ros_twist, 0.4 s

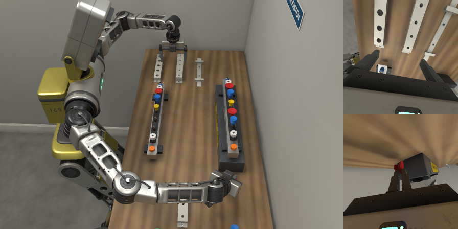R 613 -321 55, 49 65 -58, -80 60 0, 7. L 422 360 132, 0 0 -100, 99 -12 0, 110. Base. Camera 354 -1013 1113, 3 70 -71, 100 -5 -2

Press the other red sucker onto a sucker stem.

right_twist: {linear: {x: -0.110, y: 0.004, z: 0.005}, angular: {x: 0.00, y: 0.01, z: 0.65}}
right_gripper: {position: 0.008}
left_twist: {linear: {x: 0.000, y: 0.000, z: 0.000}, angular: {x: 0.00, y: 0.00, z: 0.00}}
left_gripper: {position: 0.110}
cmd_vel: {linear: {x: 0.000, y: 0.000}, angular: {z: 0.000}}
